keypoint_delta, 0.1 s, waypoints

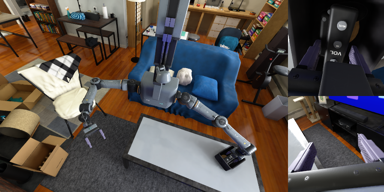R -291 905 362, 59 31 -74, -78 0 -62, 94. L 908 1235 369, 0 100 0, -44 0 90, 66. Base. Camera 1310, 4 74 67, 100 -5 0

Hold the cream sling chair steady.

R501500500499498499498500500 L500495500500500500500500500 B500500500
